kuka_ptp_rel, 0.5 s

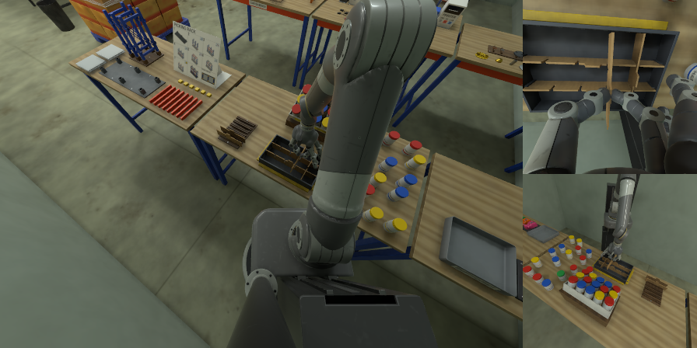R joints 3 29 -1 120 -14 43 110, 489 -41 122, -10 -4 -99, -53 -84 9, 0, tips 0 -11 175, 30 95 176, 0 10 178, -30 96 176. Torso joints 869. Base. Camera 3 157 858, 45 0 -89, 0 -100 0

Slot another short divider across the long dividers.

PTP_REL {A1 -0.40, A2 2.58, A3 -0.51, A4 -0.67, A5 0.50, A6 -2.66, A7 1.41}
